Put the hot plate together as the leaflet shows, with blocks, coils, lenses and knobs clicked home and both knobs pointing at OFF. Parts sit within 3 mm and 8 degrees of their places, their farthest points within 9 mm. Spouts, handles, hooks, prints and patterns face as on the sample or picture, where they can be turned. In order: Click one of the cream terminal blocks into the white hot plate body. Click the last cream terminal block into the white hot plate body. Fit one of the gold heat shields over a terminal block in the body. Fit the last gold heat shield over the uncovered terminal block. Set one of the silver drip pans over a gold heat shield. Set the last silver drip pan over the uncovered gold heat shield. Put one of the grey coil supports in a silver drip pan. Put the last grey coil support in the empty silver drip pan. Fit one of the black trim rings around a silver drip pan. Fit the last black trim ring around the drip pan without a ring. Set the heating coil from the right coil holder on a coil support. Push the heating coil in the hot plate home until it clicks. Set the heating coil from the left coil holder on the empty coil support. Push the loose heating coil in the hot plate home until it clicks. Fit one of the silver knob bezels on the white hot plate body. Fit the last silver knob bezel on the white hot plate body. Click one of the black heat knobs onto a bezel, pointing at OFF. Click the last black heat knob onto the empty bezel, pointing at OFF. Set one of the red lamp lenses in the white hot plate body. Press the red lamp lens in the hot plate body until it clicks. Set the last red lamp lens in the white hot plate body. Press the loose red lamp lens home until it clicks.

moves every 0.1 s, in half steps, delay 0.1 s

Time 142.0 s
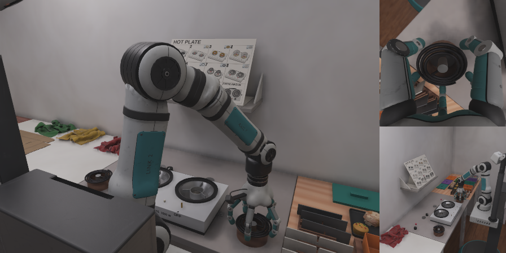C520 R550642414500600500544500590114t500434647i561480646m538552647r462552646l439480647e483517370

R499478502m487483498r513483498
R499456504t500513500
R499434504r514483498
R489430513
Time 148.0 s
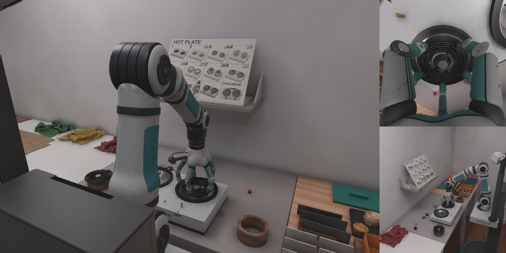C520 R506632457500600500544500590098t500441647i554482646m533545646r467545646l447482647e476517376

R499510504i503499500m502503500r498503500l497499500
R499518504t500498500
R499522502
R499526502l497500501
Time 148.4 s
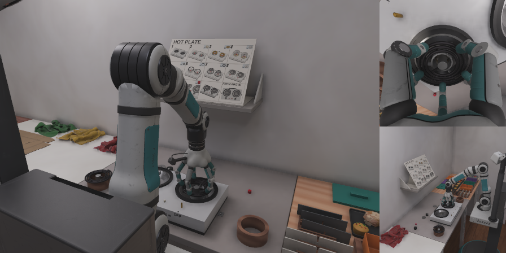C520 R506633458500600500544500590096t500443647i552483646m532544646r467545646l448483646e477517377

R499526502i504500501m502503501l496500501
R499524502m502504501r498503501
R499510502i505500502m503504501l495500502
R497496501m503505501r498504501
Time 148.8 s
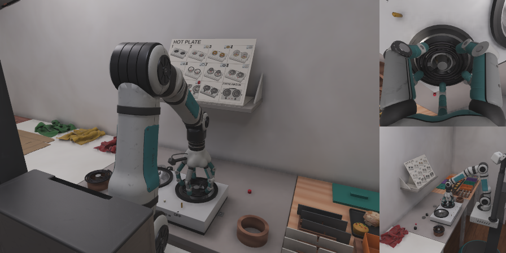C520 R506633458500600500544500590096t500443647i552482646m532544646r467545646l448483646e477517378

R499496502l494499501
Ri501500500m501501500r500501500l498500500
R497500501i499500500m499499500r501499500l501500500
Rm499498500l502500500
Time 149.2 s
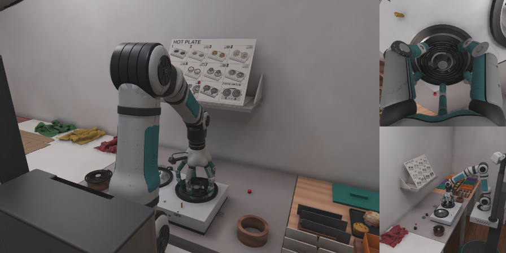C520 R506633458500600500544500590101t500443647i556482647m535548647r466548647l443482647e476518377

Ri498500500
hold
R499506502
R499514502
R499522504
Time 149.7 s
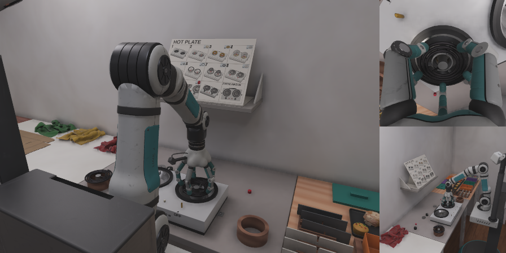C520 R506633457500600500544500590099t500443647i555482647m534547647r466547647l445482647e476517377

R499530502i500500499l501500499
R499532502
Rl502501500
hold
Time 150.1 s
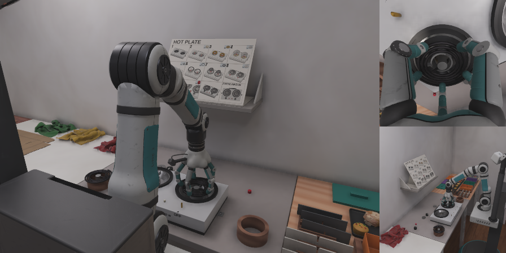C520 R506634458501600501544499590098t500442646i555481646m534545646r466545646l444481646e477517378

Ri500502501m500502501l503502501
R497518501t500501500l503503501
R497500501r501502501
R497490501i500503501
R499490502i499501500l503502500
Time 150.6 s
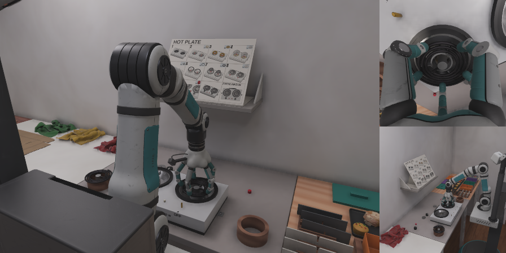C520 R506634458500600500544499590099t500442646i555482647m534546647r466546647l445482647e476518377

Ri499500500r500499500l501500500
Ri500499500m500499500l499499500
hold
R499494504t500497500i503498500m502502500r498502500l495498500
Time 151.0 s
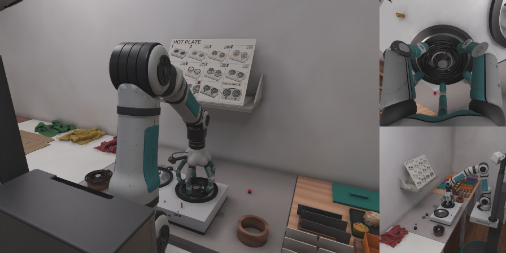C520 R506632458500600500544500590100t500443646i554483647m534547647r467547647l447483647e476517376

R499480504t500493500i507497500m504505500r496505500l492497500
R497472501t500490500i510497500m505508500r494508500l490496500
R499468502t500489501i511497500m506509500r493509500l489496500
R499476504t500489500i511497499m507509499r493510499l489496499
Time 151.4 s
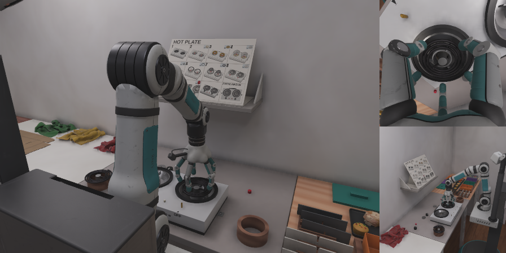C520 R506628457500600500544500590111t500436646i560480647m537551647r463551647l440480647e476517374

R499490504t500489500i511496500m507509500r493510500l489497500
Rt500489500i510496500m507509500r493509500l490497500
Rt500492500l493498500
Rt500496500
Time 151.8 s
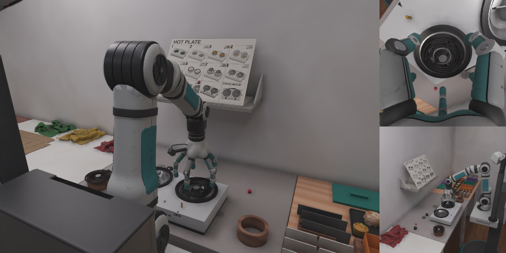C520 R506625458500600500544500590140t500422647i574476647m546562647r454563647l426476647e475517373

Rt500500499 B500501500
Rt500501500 B498507500
B495517500
B493528500
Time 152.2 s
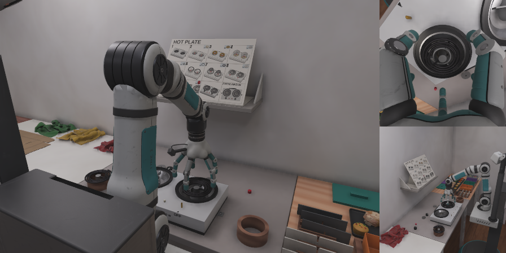C520 R505625457500600500545500590147t500419646i577475647m548566647r452566647l423475647e474517373

B490538501
B489544499
B488547498
B488548498
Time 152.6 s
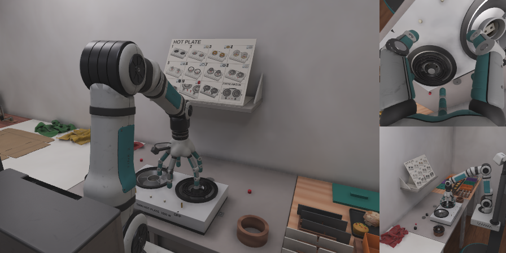C520 R488624461500600500544500590147t500419647i577475647m548566647r452566647l423475647e458517379

B487549499
B487548500
B488546500
B490542499
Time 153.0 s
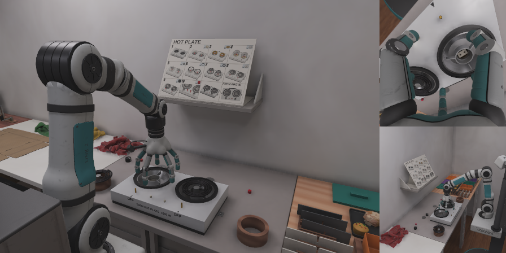C520 R466624466500600500545500590147t500419647i577475647m548566647r452566647l423475647e436517384

B492535499
B494527500
B496519498
B498511496
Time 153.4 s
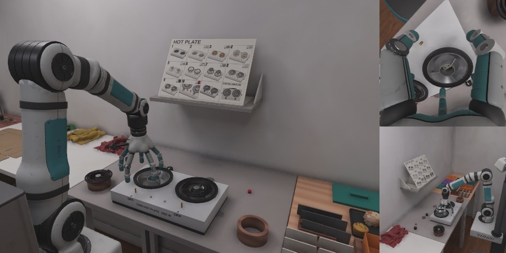C520 R451625471500600499544501590147t500419647i577475647m548566647r452566647l423475647e420517386

hold
hold
hold
hold
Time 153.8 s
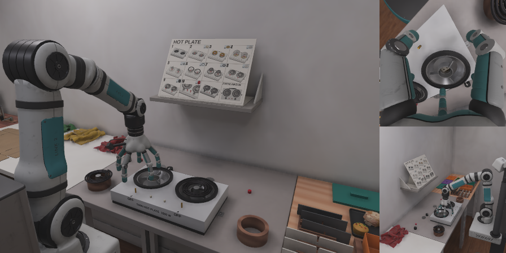C520 R449625470500600500545500589147t500419647i577475647m548566647r452566647l423475647e416517383

hold
hold
R484502503
R469504508
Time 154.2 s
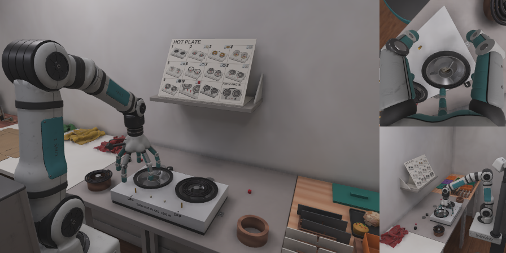C520 R449625470500600500545500589147t500419647i577475647m548566647r452566647l423475647e416516383

R446508518
R423512529501498503500
R401516538
R386520543501498503500
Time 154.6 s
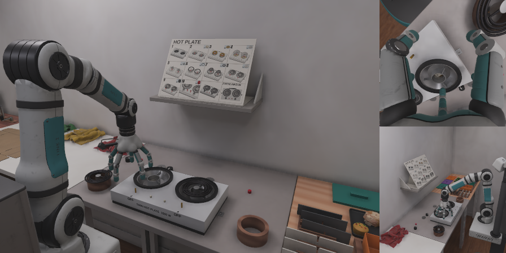C520 R440626473500600500544500590147t500419647i577475647m548566647r452566647l423475647e416517385

R381524545500498504500
R384528542
R401532538500498500500
R420536532501498498500
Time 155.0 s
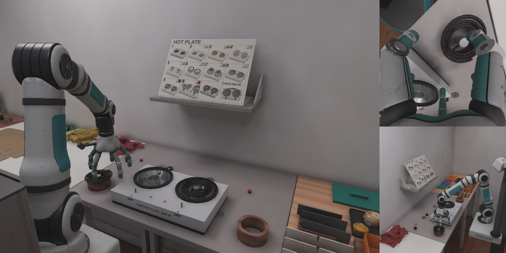C520 R416630482498600500543501590147t500419647i577475647m548566647r452566647l423475647e413518394

R445530522501500498500
R468522512501500498500
R485512505
hold
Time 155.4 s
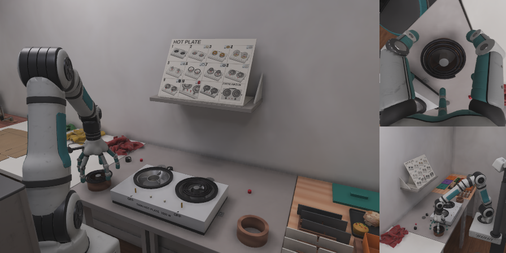C520 R401637488500600500542500591147t500419647i577475647m548566647r452566647l423475647e409521403

hold
hold
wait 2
R496502499
R494502498
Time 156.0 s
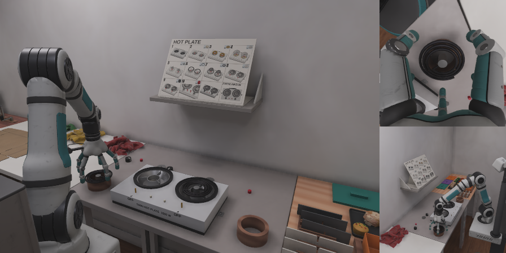C520 R400637489500600500542500591147t500419647i577475647m548566647r452566647l423475647e409521403

R494502498
hold
R496502499
hold
R496504499t500502500i499501500m499500500r501499500l501500500
R498512499500502500500t500505500i496502500m497497500r503497500l504501500
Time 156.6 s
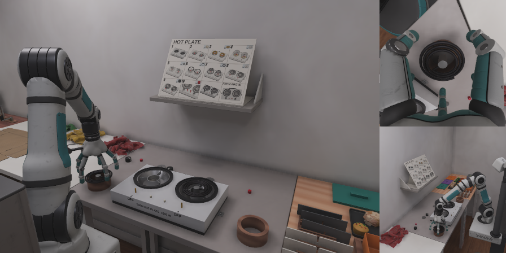C520 R400637488500600500542500591147t500419647i577475647m548566647r452566647l423475647e409521403

R498522499498504499500
R497522501i496501500m498497500r502497500l504501500
R496518500501502498500t500502500i496501500m498497500r502497500l504501500
R496510499i496501500m498497500r502497500l504501500
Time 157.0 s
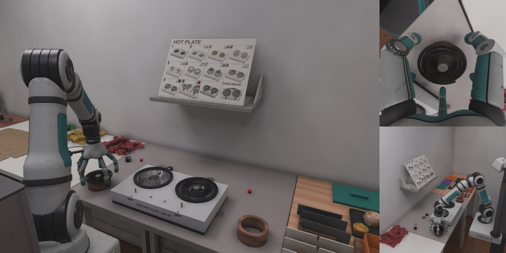C520 R400641489500600500544500590137t500424647i572477647m545562647r455562647l427476647e409522405

Rt500502500i496501500m498497500r502497500l504502500
Rt500502500i496501500m498497500r502497500l504502500
Rt500503500i496501500m498497500r502497500l504502500
Rt500503500i496501500m498497500r502497500l504501500
Rt500503500i496501500m498497500r503496500l504501500
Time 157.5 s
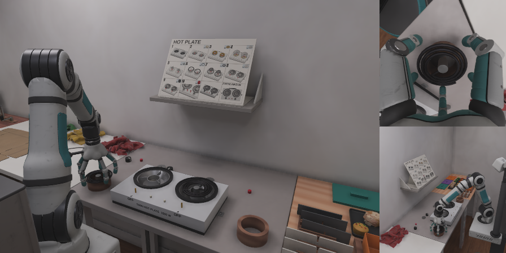C520 R400641488500600500544500590128t500428647i567478647m542558647r458558647l433479647e408522405

Rt500503500i496501500m498497500l505501500
Rt500503500i496502500m498497500r503496500l505501500
Rt500504500i496502500m498496500r503496500l505501500
Ri496502500m498496500l505502500
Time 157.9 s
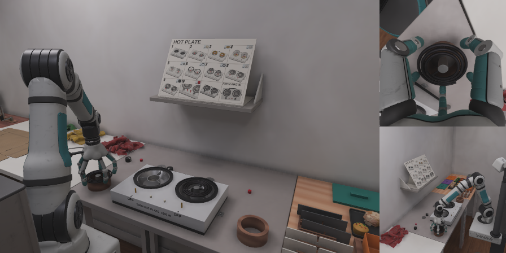C520 R400641488500600500544500590120t500431647i562480647m540555647r461554647l438480647e408522405

Rt500504500i501500500m500501500r500501500l500501500
Rt500501500m500501500l499500500
Rt500504500i492503500m495494500r505493500l508503500
Rt500509500i484505499m490485499r510485499l516505499
R497490501t500514499i478507498m486480498r513481498l522507498
R497474501m487482498
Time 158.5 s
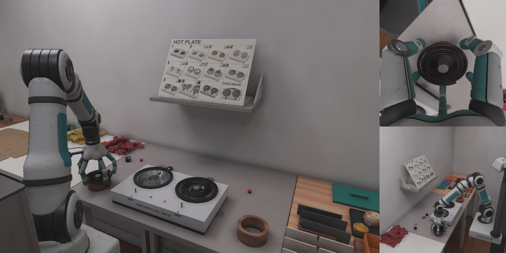C520 R400641488500600500544500590116t500434647i562480647m539554647r462553647l439480647e408522405

R496452499m487483499r513484499
R499436497
R511434498
R532444495
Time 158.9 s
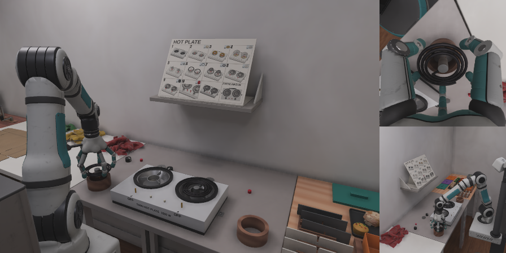C520 R400631488500600500544500590114t500435647i561480647m539552646r462552646l440480647e409520400

R559454490
R584462486
R604472483
R614478480
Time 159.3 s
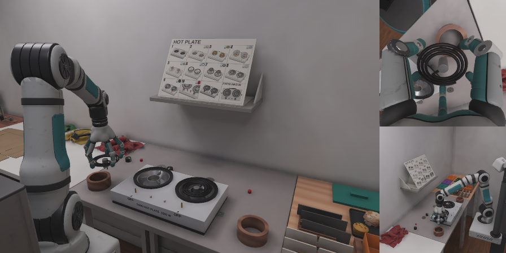C520 R413620486500600500544500590114t500435647i561480647m539552646r462552646l440480647e413518393

R618486480
R618492480
R616500481r514485499l520508498
R606510484
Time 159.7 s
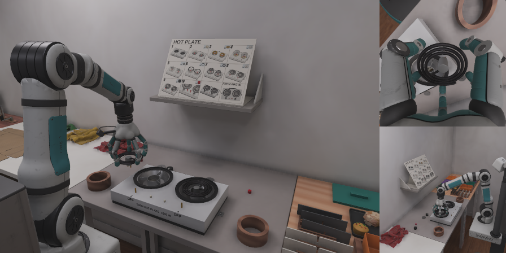C520 R440617482500600500544500590114t500435647i561480647m539552646r462552646l440480647e416517389

R581524488
R557536491
R530550494
R510558497
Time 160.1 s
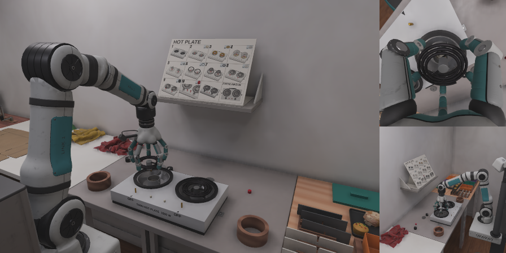C520 R459621479500600500544500590114t500435647i561480647m539552646r463553647l440481647e420518392

R501550498
R496534499
R496516500
Rm486483499l520506498
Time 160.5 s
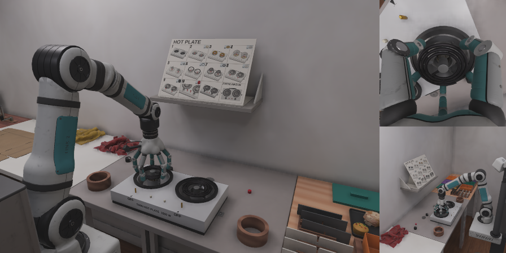C520 R461631479500600500544500590114t500435647i561480647m539552646r463553647l440481647e423519396

hold
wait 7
Ri480508499m485484499l520506498
hold
hold
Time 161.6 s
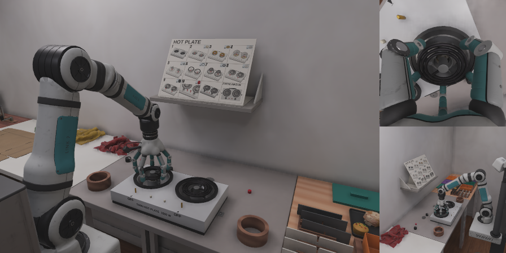C520 R461632479500600500544500590114t500435647i561481647m539553647r462553647l440481647e423519397

R499502497
R501504498497500501500
R498506499
R497510501
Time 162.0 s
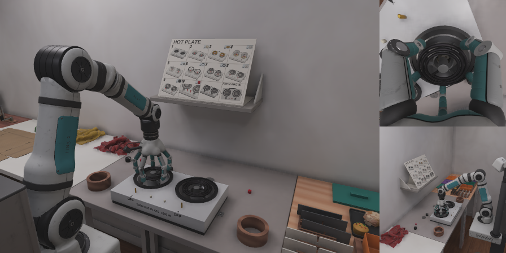C520 R462633479500600499544501590114t500435647i561481647m538553647r462553647l440480647e423520397

R496510499
R496508499
R496508499
R496508499
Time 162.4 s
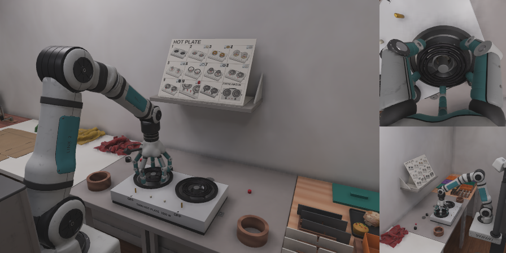C520 R462634479500600499544501590114t500435647i561481647m538553647r462553647l440480647e423520398

R496506499
hold
Ri480506498m486482499r515484498l520507498
hold
hold
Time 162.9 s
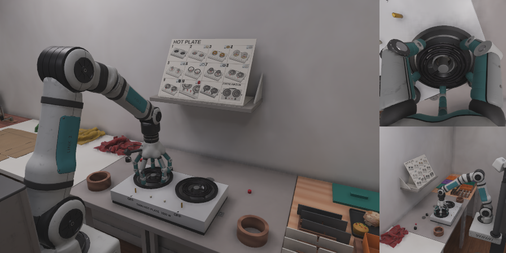C520 R462635479500600499544501590114t500435647i561481647m538553647r462553647l440480647e424520399

hold
hold
R494500498
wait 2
R496500499t500509500i485505499m489487499r511488499l515505499
R496500500t500503500i495502500m496496500r504496500l505502500
R496498500502502501500t500499500i501500500m500501500r500501500l499500500
R496496500
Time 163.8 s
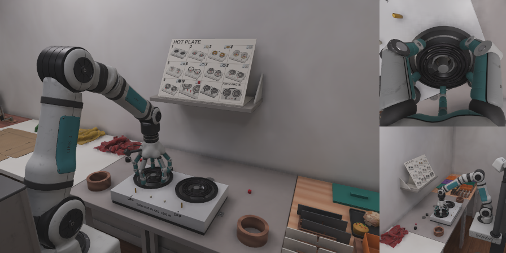C520 R461635479500600499544501590115t500435647i561481647m539553647r462553646l440481647e424520398

R497494501501500498500t500499500m501500500r500501500
R497492501t500499500i501500500m501500500l499500500
R496490499t500499500i501499500m501501500r499501500l499499500
R496488499t500499500
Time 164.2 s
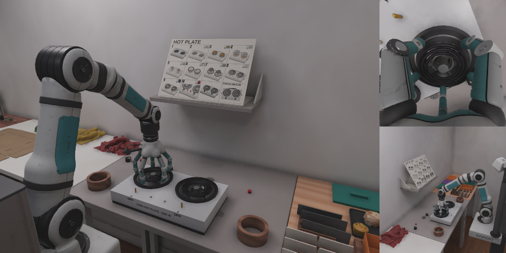C520 R461634479500600500545500589119t500433647i563480647m541555646r461555646l438481647e423520398

Rl498499500
Rm499500500r500499500
Rm499499500
hold
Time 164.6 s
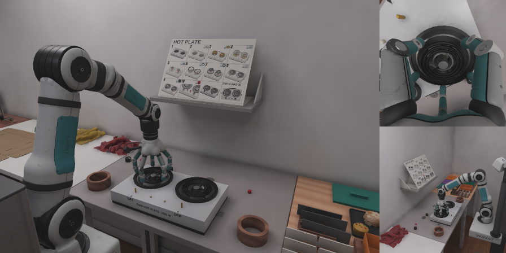C520 R461632479500600500545500589120t500433647i563480647m540555647r461555646l436480647e423519397

Rt500502500i498500500m499499500r501498500l502500500
Rt500505500i495501500m497496500r503496500l505501500
Rt500505500m495494500r503495500
Ri495502500m497496500r503495500l505502500
Rt500502500i495502500m497496500r503496500l505502500
Rm497496500r503496500l505502500
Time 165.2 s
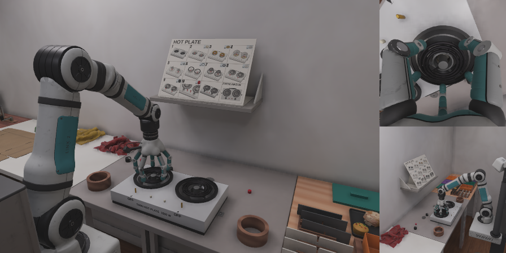C520 R461632479500600500545500589109t500437647i559481647m536550646r464550646l441481647e423520397

Rt500502500i497501500l503501500
Rt500503500
Rt500501500l501500500
Rt500505500i492503500m495493500r505493500l508503500
Rt500501500i499500500m499500500r500500501l501500500
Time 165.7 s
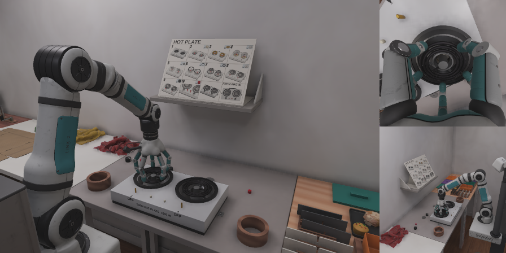C520 R461632479500600500545500589101t500440647i555482647m534547646r466546646l445482647e423520397

R496510500t500503500i498501500m499498500r501498500l502501500
R497518501t500501500i503499500m502503500r498503500l497499500
R498520499
R496526499i503500500m502503500r498503500l497500500
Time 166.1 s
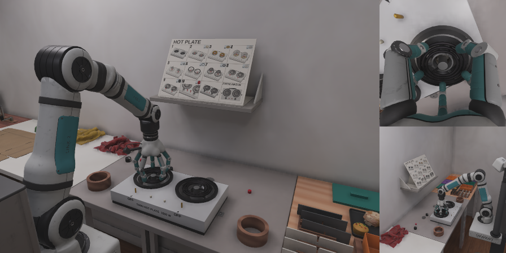C520 R461633480500600500545500589095t500443647i552482646m532544646r468544647l448483646e423520398

R496526499
R496524499i504500501m502504500r498504500l496500501
R496510499r497505501
R496496499i505500502m503505501l495500502
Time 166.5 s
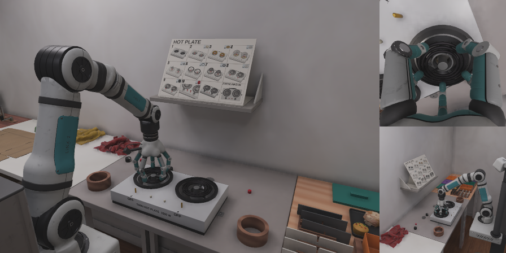C520 R461633480501600501545499589095t500443647i552482645m532544646r468544646l448482645e423520398

R496494499r497505501
Ri502500501m501501501
Ri499500500m499499500r501499500l501500500
Ri498500499l502500499
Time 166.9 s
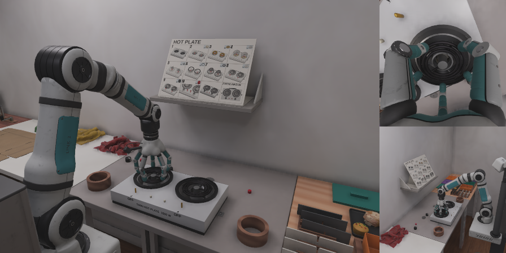C520 R461633480500600500545500589102t500443647i557482647m535548647r465549647l443482647e423520397

R496502499m499498499
R496510499m499499500r501499500
R496520499
R496524499499498502500
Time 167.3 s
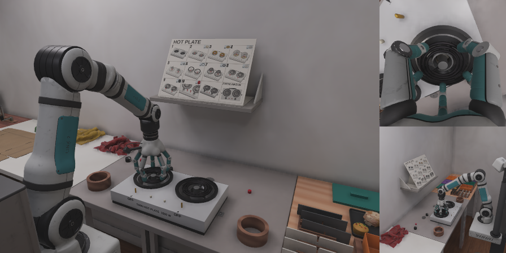C520 R461633479500600500545500589099t500443647i555482646m534547646r466547647l445482646e423520397

R496530499r501499500
R496532499497500501500t500499500r501499500
Ri499501501
Rm500501501
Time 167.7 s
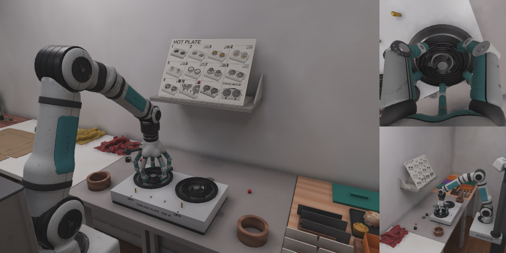C520 R462634480501600502544498590099t500442646i555481646m534545646r466546646l445481646e423520398

R495526496r501500501l501502501
R495508496m500502501
R495492496t500501501
R494488498r501500501l501502501
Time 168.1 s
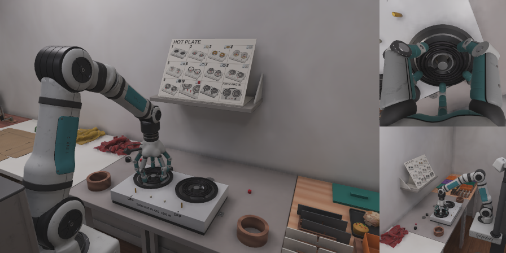C520 R462634480500600501544499590099t500442646i555482647m534546646r466546646l445482646e423520398

Rl501500500
Rm500499500
Rl500499500
R498500499t500502500i498500500m499499500r501499500l502500500
R497490501t500505500i495501500m497496500r503496500l505502500
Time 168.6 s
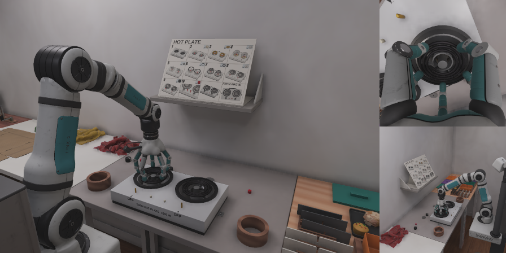C520 R461632479500600500544500590099t500443647i554483647m534547647r467546647l446483647e423520397

R498480506500502500500t500508500i492502500m495494500r505493500l508503500
R499472519501508498500t500510500i490503500m494492500r506491500l510503500
R501470539501514498500t500506500i489504500m493491500r506491500l506502500
R501480566503522499500t500506499i495502499m497495499r503495499l505502499
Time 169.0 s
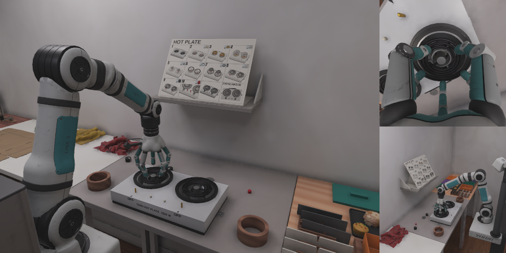C520 R462628482500600500547500588084t500451647i547484647m530541647r471540647l453485647e423519397

R503492591505532498500t500505499i496502499m497495499r503496499l505502499
R503506606505538498500t500507498i493502498m496494498r505494498l508503498
R503518612508540496500t500501500i499500500m500499500r501499500l501500500
R502530605510538497500t500502500i498501500m499498500r501498500l502500500
